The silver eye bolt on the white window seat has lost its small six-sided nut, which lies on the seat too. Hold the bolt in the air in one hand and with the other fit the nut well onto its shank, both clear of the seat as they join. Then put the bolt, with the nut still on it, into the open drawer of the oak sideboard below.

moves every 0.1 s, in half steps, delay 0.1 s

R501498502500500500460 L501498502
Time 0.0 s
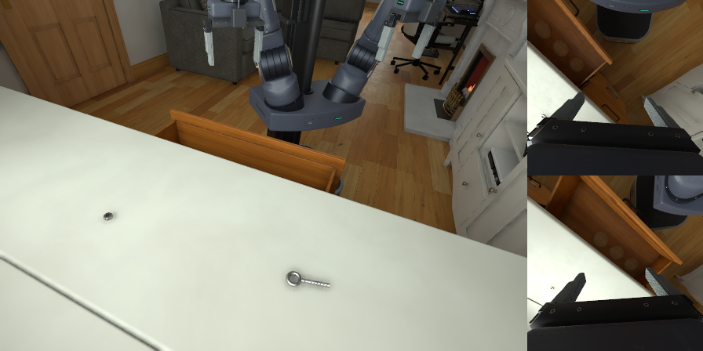C541 R484556422500600500593500537110e487497500 L586547421500600500593500537110e611502495

R492506493497502499460
R478516478493502499460
R458530456487504497460
R440542439482506496460
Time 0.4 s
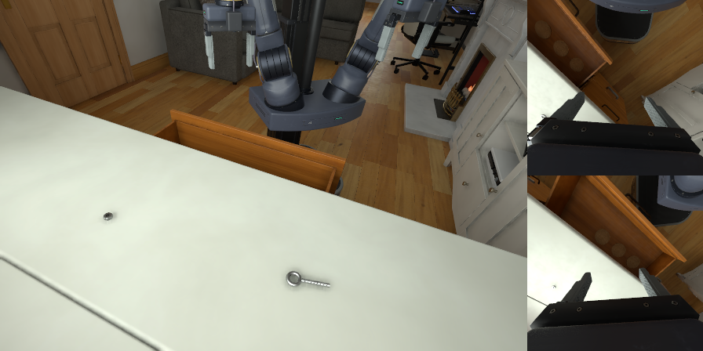C541 R480558419501600497593500536080e487497499 L586547421500600500593500537110e611502494

R429552426479508495467
R428552424479508495500
R427552423478508496500
R425552424478508496500
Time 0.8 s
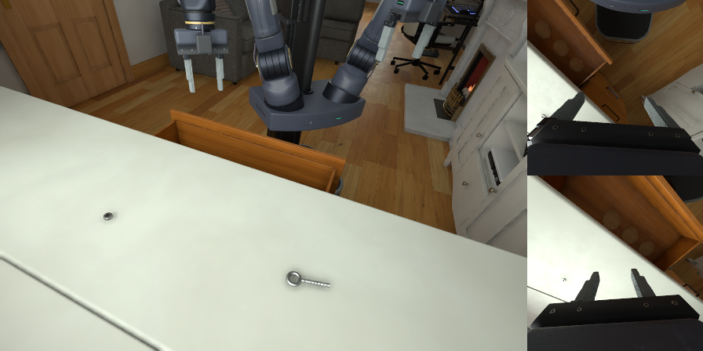C541 R464571401505598481595501530043e487497484 L586547421500600500593500537110e611502494

R426550425478508496500
R426550425478508496500
R426550425478508496500
R428550424478508496500
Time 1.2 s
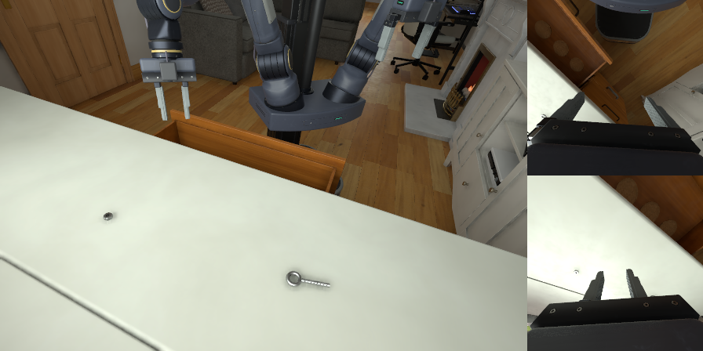C541 R450581386507595469597502525040e485501472 L586547421500600500593500537110e611502494

R428550424478510496500
R428550424478510496500
R428548424478508496500
R428548424479508495500
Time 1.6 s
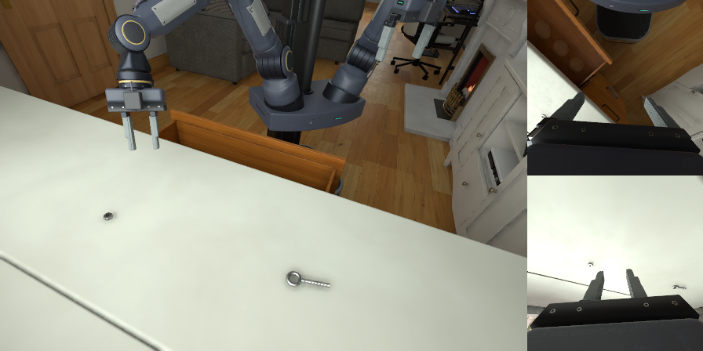C541 R432594368508588453598501518040e475515453 L586547421500600500593500537110e611502495

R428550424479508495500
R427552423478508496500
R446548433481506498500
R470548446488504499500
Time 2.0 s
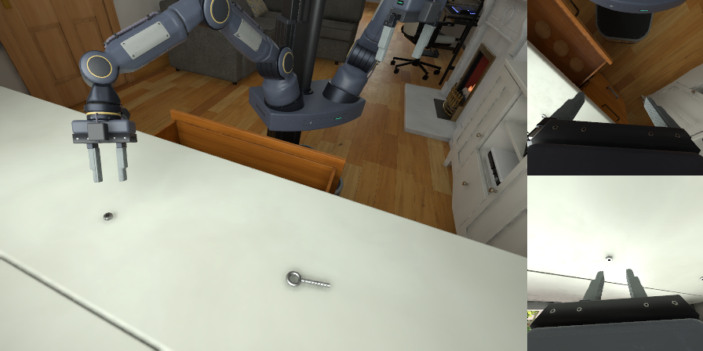C541 R417605353508581441599500513040e464534442 L586547421500600500593500537110e611501495

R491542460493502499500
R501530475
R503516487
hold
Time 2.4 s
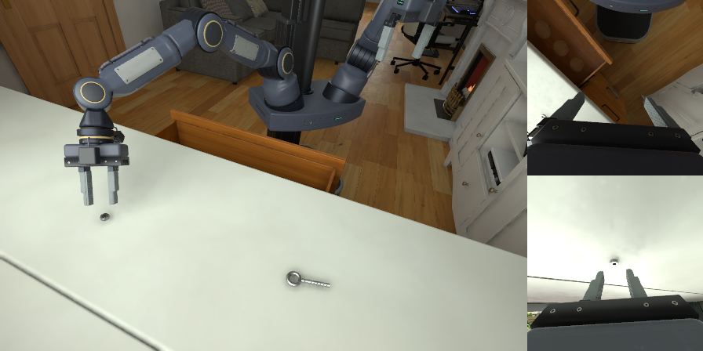C541 R416612346507579439599500512040e462542439 L586547421500600500593500537110e611501495

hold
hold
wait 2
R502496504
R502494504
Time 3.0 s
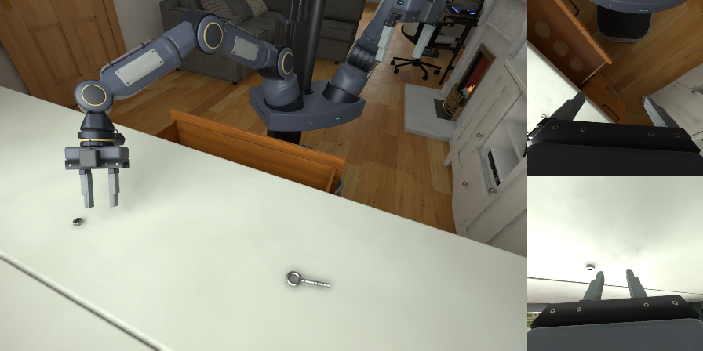C541 R416612346507579439599500512040e462542438 L586547421500600500593500537110e611501495

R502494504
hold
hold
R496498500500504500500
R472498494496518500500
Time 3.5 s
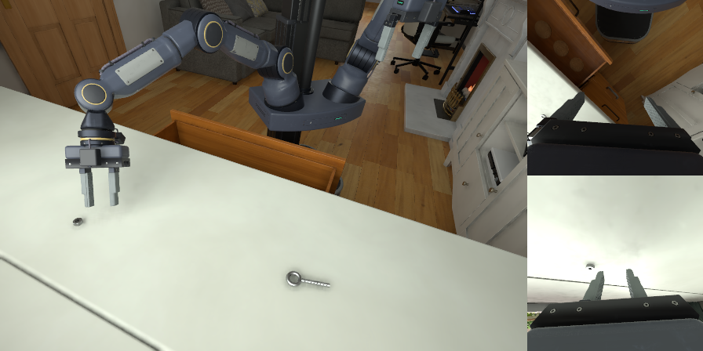C541 R416612346507579439599500512040e462542438 L586547421500600500593500537110e611501495

R446498487491534500500
R444498488491534500500
R459498490493526499500
R475496495496516500500
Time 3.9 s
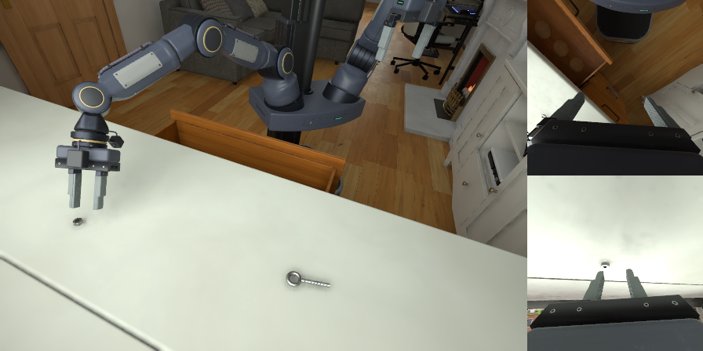C541 R408612344496576435600500494040e461545437 L586547421500600500593500537110e611501495

R488498499496508502500
R496498500
hold
hold
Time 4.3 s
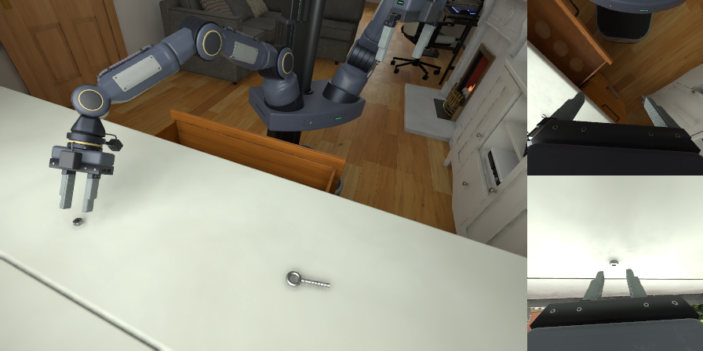C541 R404612343491574434599500486040e461546437 L586547421500600500593500537110e611501495

hold
hold
R502500499502504499500
R501504497502506499500
R500508496502506499500
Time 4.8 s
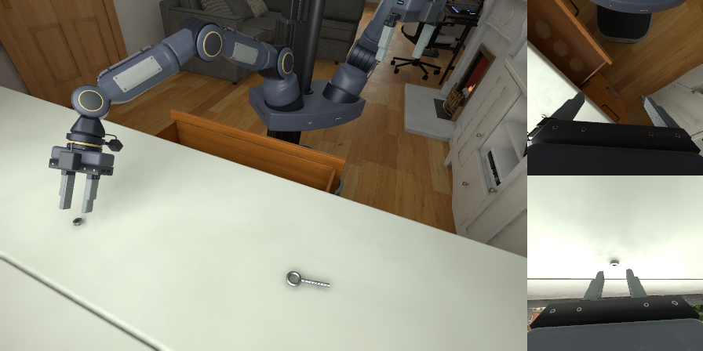C541 R404613342489575435599500484040e462547436 L586547421500600500593500537110e611501495

R498508496502508499500
R500508496502508499500
R501506497503506501500
R499506498503506501500
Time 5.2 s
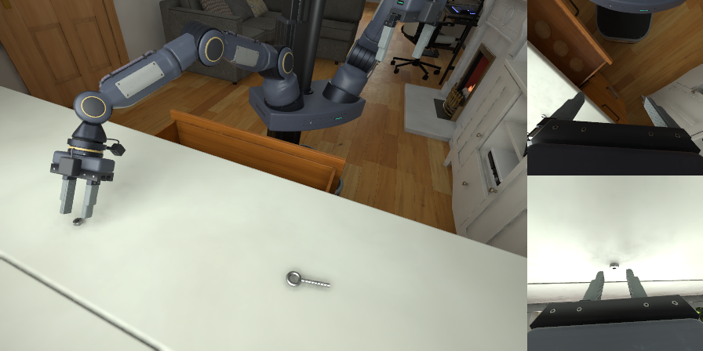C541 R404615341487576436598499479040e463549434 L586547421500600500593500537110e611501495

R500508500
R501510502
R501508502
R501506502
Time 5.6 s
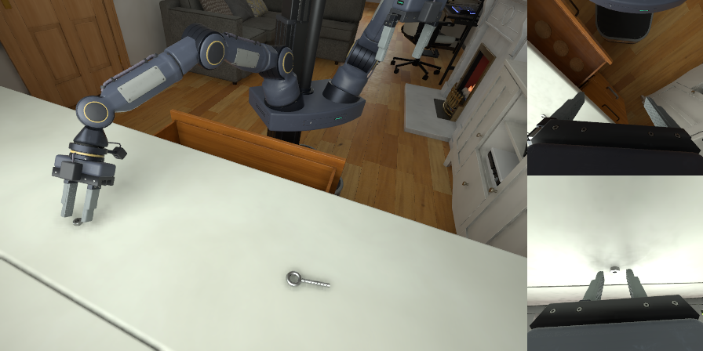C541 R403617341485577437597500477040e463550433 L586547421500600500593500537110e611501495

R502506504
R502506504
R501504502
R501506502
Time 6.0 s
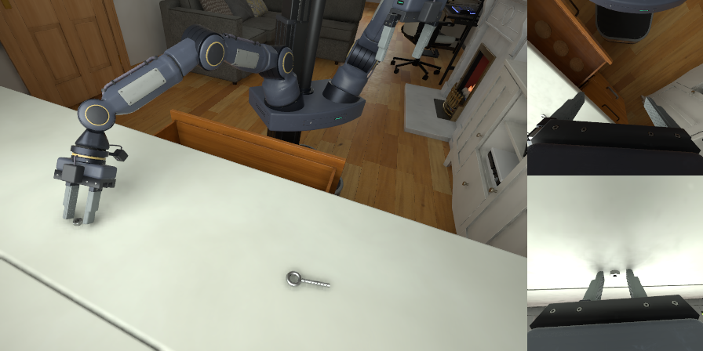C541 R404619341485577437597500477040e463551433 L586547421500600500593500537110e611501495

R501498502
hold
hold
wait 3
R499498498
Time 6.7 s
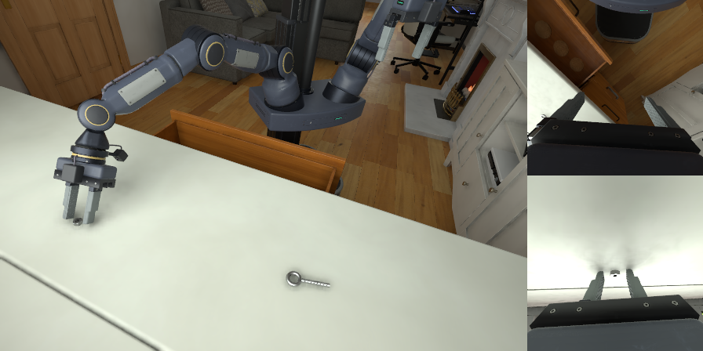C541 R403619341485577437597500477040e463551433 L586547421500600500593500537110e611502495

R500498496500500500460
R499496494
R499496494
hold
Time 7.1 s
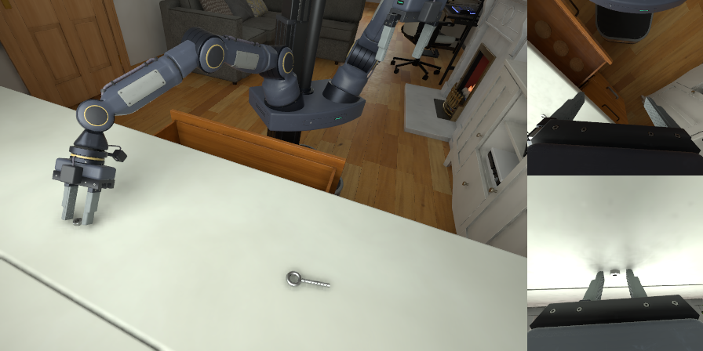C541 R403619340486577438597500477033e463553432 L586547421500600500593500537110e611502495

hold
hold
hold
R503472510 L492508493500494509460
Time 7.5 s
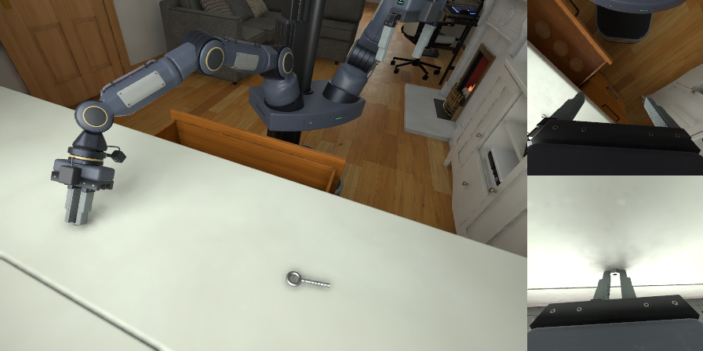C541 R403619339485577437597500477017e463553432 L586547421500600500593500537110e611501495

R512448519499498498500 L484518481501488520460
R543434523498494492500 L473528469505480531460
R578438525498490483500 L464536460505474540500
R607452520497484477500 L460540453505472545460
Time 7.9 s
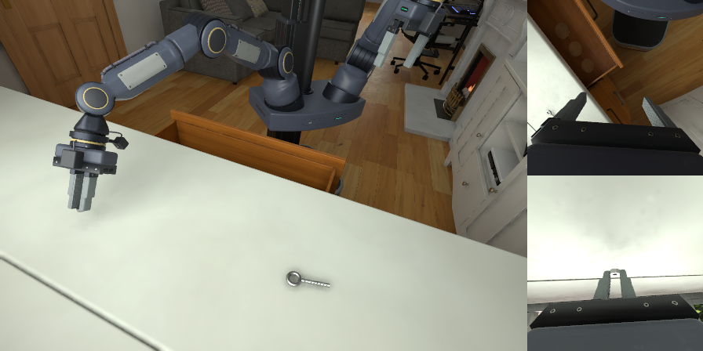C541 R409609343490576436598496480017e464544435 L582551416483599502587514548096e613504491

R623468516498482474500 L460538453505472545460
R631478514497480472500 L461536450505472545460
R635476514496480471500 L461538450504472547500
R632474516496480471500 L462536452504472547500
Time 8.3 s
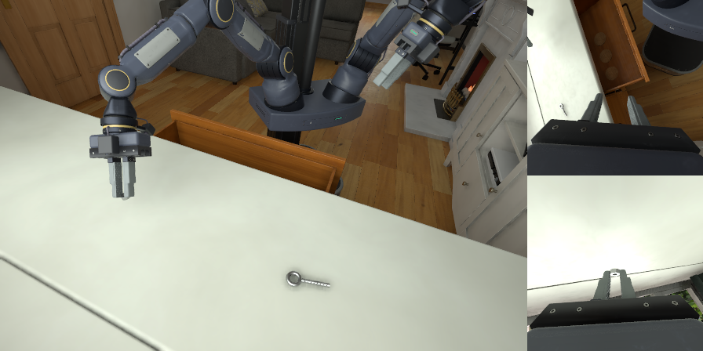C541 R435603346513575435597477493017e468529442 L573560405453588499567537565038e617509484

R630474517496480471500 L462534452503472546500
R630474517496480471500 L461534450505472545500
R629474515496482471500 L462534447505472545500
R631474514494480471500 L464534447504472547500
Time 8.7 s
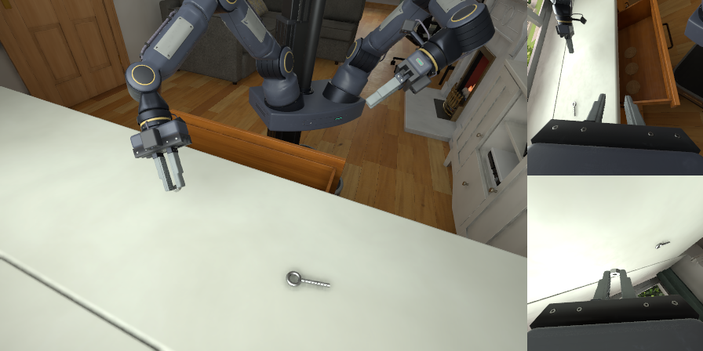C541 R462597349537567436590457507017e471521448 L565568394428568490537551577034e623515477

R627474516494480471500 L466532450503472546500
R628472518494480471500 L468534449505470545500
R628472518496482471500e513492498 L467532447505470545500
R630470517496480471500 L468532447504470547500
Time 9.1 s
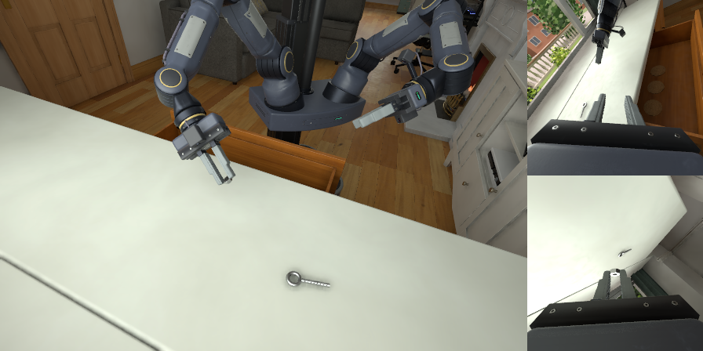C541 R489592352558555440578441520017e472518451 L558575383413543475503555584034e629525470

R630470517495480473500 L468532447504472547500
R626472519495482473500 L471532447505472545500
R622472519495482473500 L469530448504472543500
R605474516496484475500 L463524454503478532500
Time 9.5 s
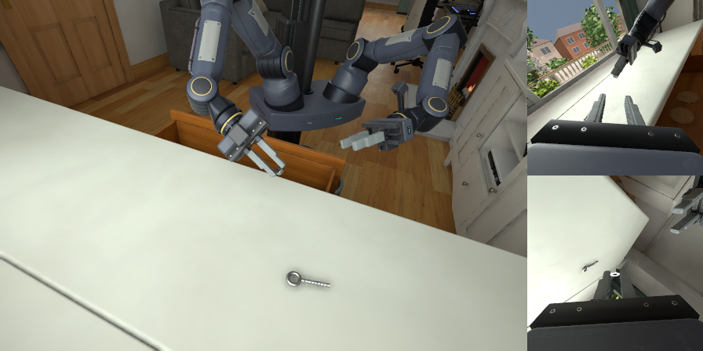C541 R516587355575540448561427531017e474517450 L551582371411515458468546583034e635541462

R582480512497488481500 L458514461501488520500
R555486510498492487500 L460504475500494509500
R535490507498494492500 L472502485
R519492506 L484498495
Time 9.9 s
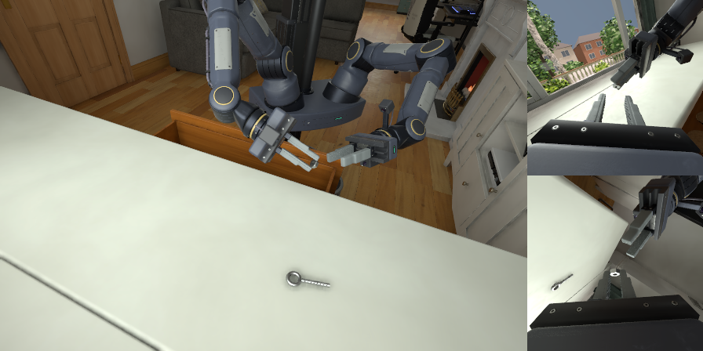C541 R533583357584529454548421538017e475519447 L542585363413504450456540580034e631555455

R511496504499498498500 L495498498
L498496501
hold
L499498503
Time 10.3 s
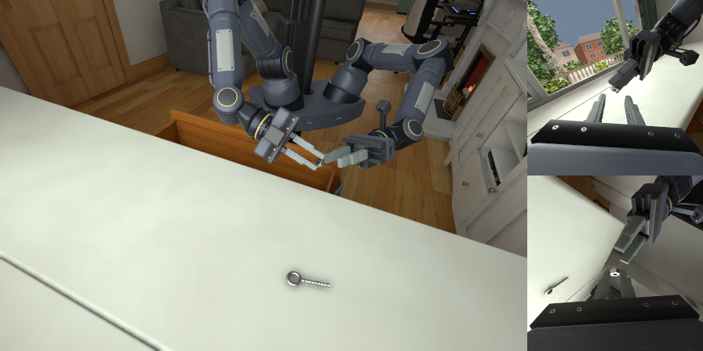C541 R534583357585528455547420538017e475520446 L542585362413504450456540580034e630555455

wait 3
L500496504
L501496506
hold
hold
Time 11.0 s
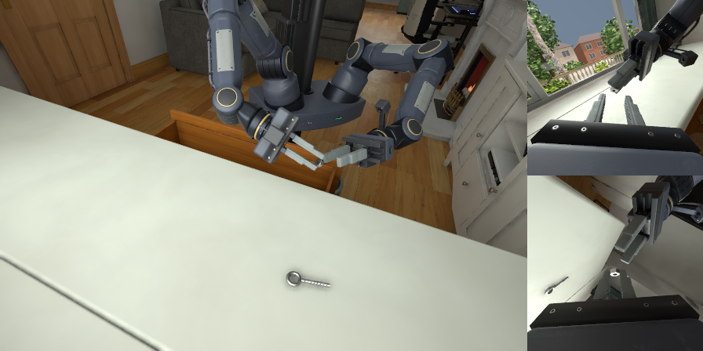C541 R534583357585528455547420538017e475520446 L541585362413504450456540580034e630555455

hold
L490498494
L478498487
L470500486
L473500487
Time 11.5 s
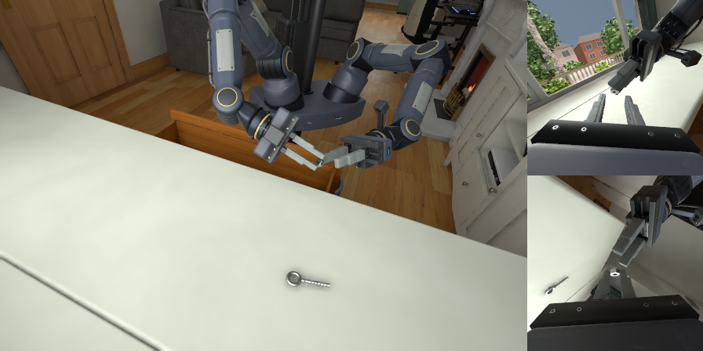C541 R534583357585528455547420538017e475520446 L539585361413504450456540580034e627556454

L481498489
L487498493
L495498498
L496498502
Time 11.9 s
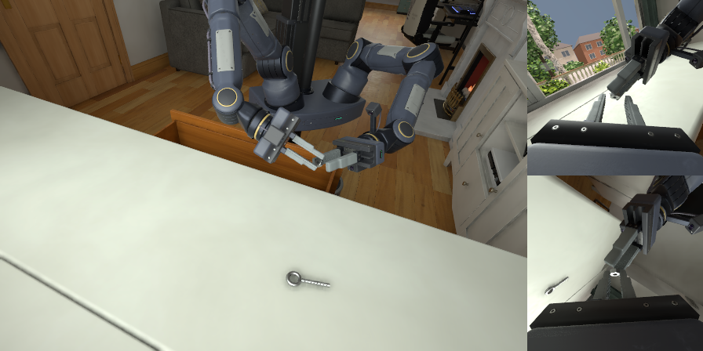C541 R534583357585528455547420538017e475520446 L535585358413504450456540580034e622557452

hold
L501498502499500498466
hold
hold
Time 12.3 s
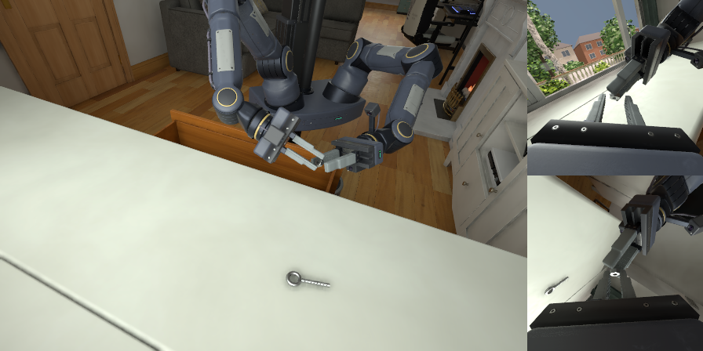C541 R534583357585528455547420538017e475520446 L534585358413504450456541580034e621557452

hold
hold
hold
hold
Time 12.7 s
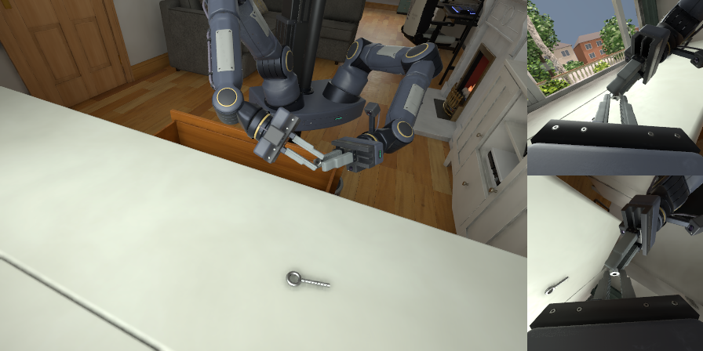C541 R534583357585528455547420538016e475520446 L534585358413505450456541580017e621557452

hold
R501498502500500500540
R501498502500500500540
R501498502500500500540
R499498503500500500540
R501498502500500500540
R501498502500500500536
R502498504
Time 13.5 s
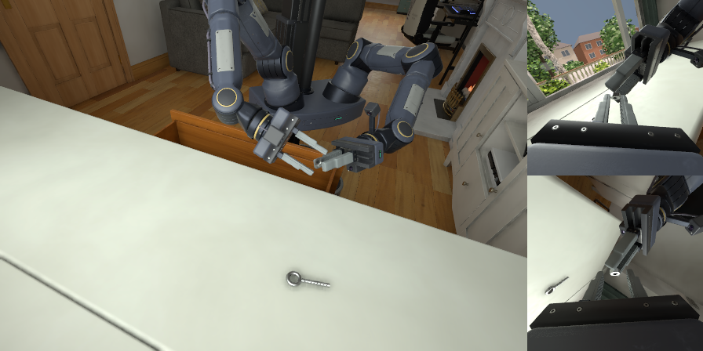C541 R534583357585528455547420538048e475520446 L534585358413505450456541580017e621557452

hold
hold
hold
R490494507
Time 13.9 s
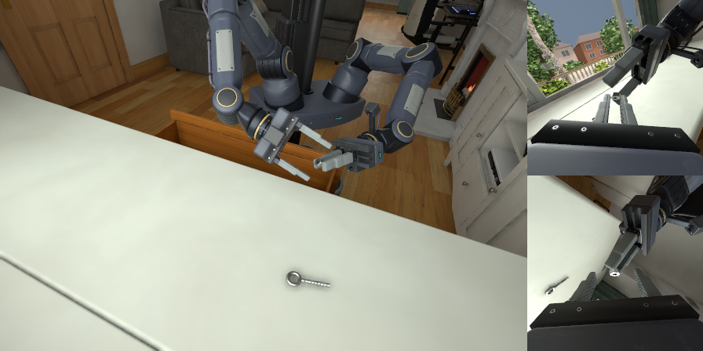C541 R534583357585528455547420538069e475520446 L534585358413505450456541580017e621557452

R469486518
R458492510495498507500
R457508481485492523500
R471526452479486533500
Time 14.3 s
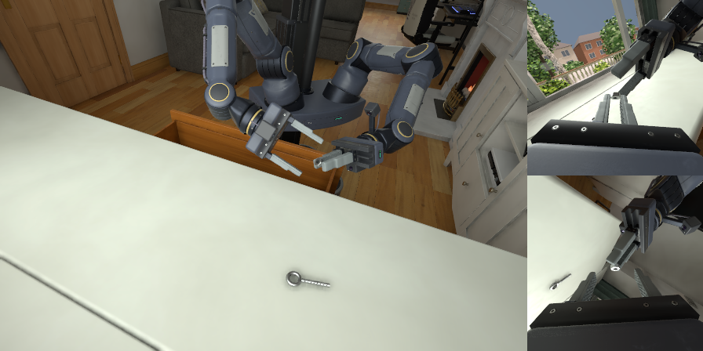C541 R528581359584529455548422539069e474518449 L534585358413504450456541580017e621557452

R485538431475484540500
R497544423474484542500
R500544417473484543500
R500544417472484541500
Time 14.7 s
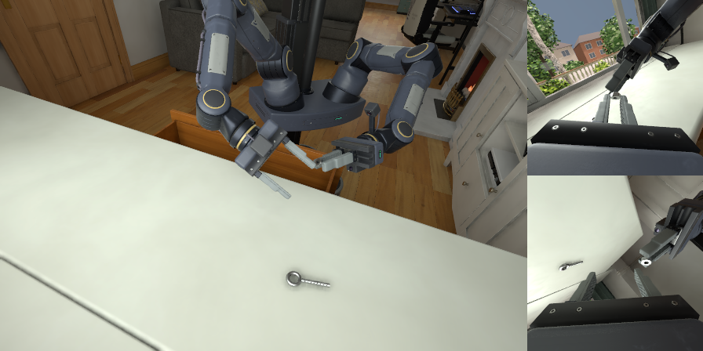C541 R524591343578546458562449560069e479528436 L534585358413505450456541580017e621557452

R499544418473484543500
R499542418473484543500
R499542415473486543500
R505546426475488535500
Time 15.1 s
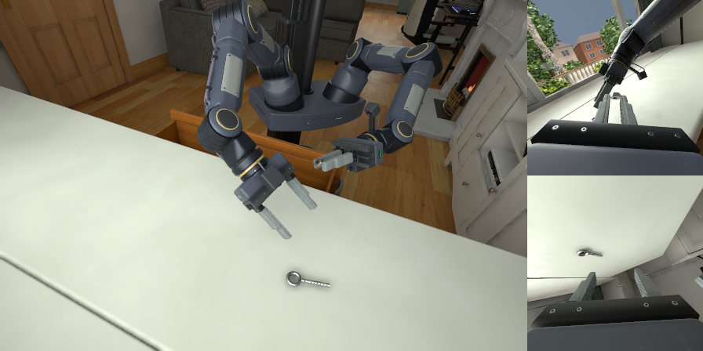C541 R523599327568559457565478573069e485537426 L534585358413505450456541580017e621557452

R516550443483492524500
R519544466492498511500
R518532482497500504500
R512518492
